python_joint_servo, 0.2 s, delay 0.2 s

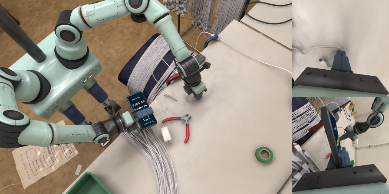R joints -5 52 11 108 107 36 -73, 406 155 107, 26 90 -34, 27 27 92, 13. L joints 43 48 38 81 115 -43 97, 494 375 21, 27 6 -96, 95 -21 25, 4. Torso joints 308. Camera 690 -8 986, -35 21 -91, 71 69 -12
right.servo_j([-0.092, 0.903, 0.198, 1.879, 1.872, 0.630, -1.267])
right.gripper.move(0.013)
left.servo_j([0.744, 0.842, 0.664, 1.413, 2.006, -0.751, 1.689])
left.gripper.move(0.004)
torso.move(0.308)

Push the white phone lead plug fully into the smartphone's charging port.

right.servo_j([-0.092, 0.902, 0.198, 1.880, 1.871, 0.629, -1.265])
right.gripper.move(0.000)
left.servo_j([0.749, 0.843, 0.662, 1.418, 2.000, -0.736, 1.692])
left.gripper.move(0.005)
